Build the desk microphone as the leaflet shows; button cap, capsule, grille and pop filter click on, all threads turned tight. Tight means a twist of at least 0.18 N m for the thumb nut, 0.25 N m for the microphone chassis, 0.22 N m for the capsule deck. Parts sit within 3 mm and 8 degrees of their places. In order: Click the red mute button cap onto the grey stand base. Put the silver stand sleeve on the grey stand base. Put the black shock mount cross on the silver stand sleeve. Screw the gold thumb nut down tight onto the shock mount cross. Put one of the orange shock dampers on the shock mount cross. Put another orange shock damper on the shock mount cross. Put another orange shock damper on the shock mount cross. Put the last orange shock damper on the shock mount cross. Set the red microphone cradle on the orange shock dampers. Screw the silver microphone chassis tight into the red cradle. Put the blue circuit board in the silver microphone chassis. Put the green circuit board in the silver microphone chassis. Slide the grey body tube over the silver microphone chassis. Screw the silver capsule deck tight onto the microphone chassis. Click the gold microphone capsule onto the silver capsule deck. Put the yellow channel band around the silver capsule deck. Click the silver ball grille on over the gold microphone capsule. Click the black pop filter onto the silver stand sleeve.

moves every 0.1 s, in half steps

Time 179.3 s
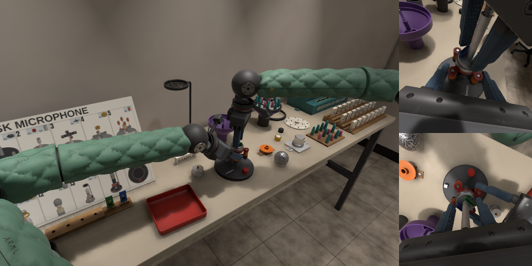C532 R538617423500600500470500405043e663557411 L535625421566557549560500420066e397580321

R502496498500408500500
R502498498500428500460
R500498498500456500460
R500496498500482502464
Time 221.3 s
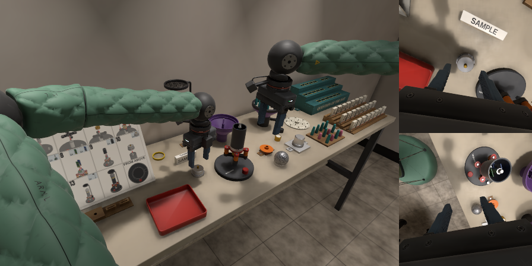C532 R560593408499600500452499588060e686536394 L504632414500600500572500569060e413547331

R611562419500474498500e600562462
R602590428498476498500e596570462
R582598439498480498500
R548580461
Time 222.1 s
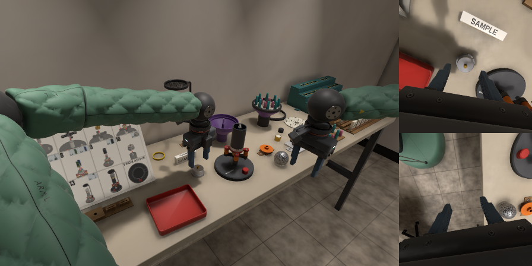C532 R584618391500600500436500577060e710553384 L504632414500600500572500569060e412547331

hold
hold
hold
hold
hold
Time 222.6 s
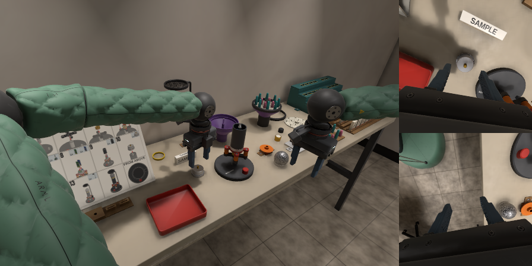C532 R585618391500600500436500577060e710553384 L504632414500600500572500569060e413547331

R496496496 L496498496
hold
hold
R498496498
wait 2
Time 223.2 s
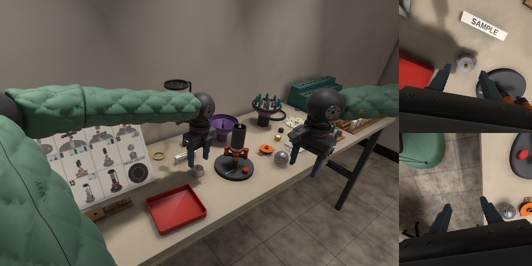C532 R584617391500600500436500577060e709553385 L504632414500600500572500569060e412547331

L498502498
L498508498
L498522498
L500534498
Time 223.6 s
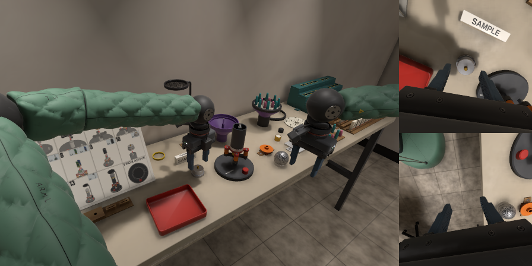C532 R584617391500600500436500577060e709553385 L503636414500600500572500569060e412549332

L500540498
L500534498
L498520498e507512512
hold
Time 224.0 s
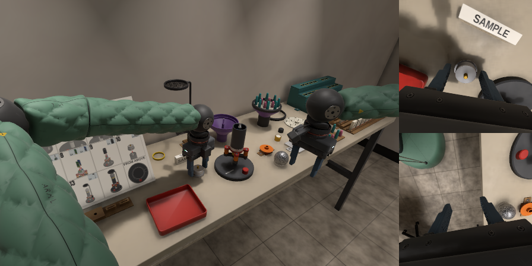C532 R584617391500600500436500577060e709553385 L503642414500600500572500569060e412552333

R500496496 L500498496
L500498498500500500460
L500498498500498500460
L498498498500500500460
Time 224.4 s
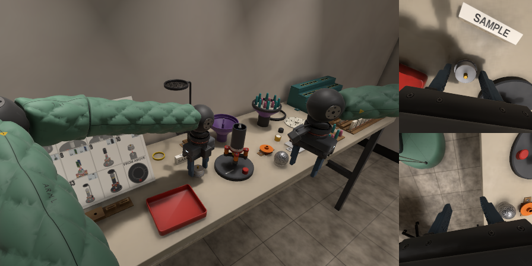C532 R584617391500600500436500577060e709553385 L504642414500600500572500570047e413552333

L498496498500500500460
L500496498500500500490
L500496498500500500490
L500496498500500500490
hold
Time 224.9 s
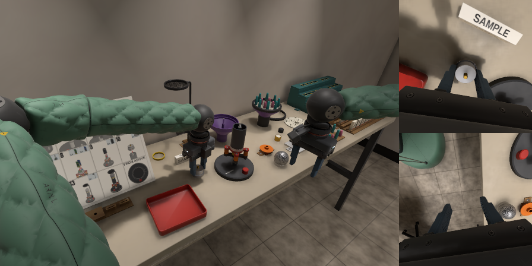C532 R584617391500600500436500577060e709553385 L504642414500600500572500569039e413552333

hold
L498498498
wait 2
R490498507496500506500 L500486496
R479500519491500513525 L500470496
R457502545479500525500e493526514 L500438498
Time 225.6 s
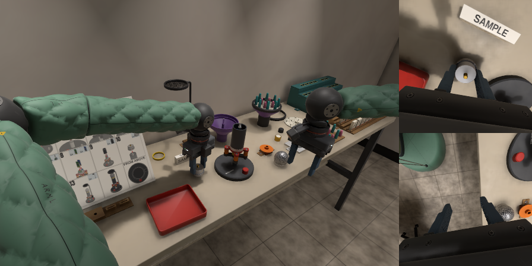C532 R582618393496600497436500577060e710555385 L503640414500600500572500569039e412551333

R434502568468502538500 L500410500
R421500583463504546500 L500394498e505460488
R415500591461504550500 L504388500500496500500e511456489
R414498595461504552500 L522382505500480500500e528448502
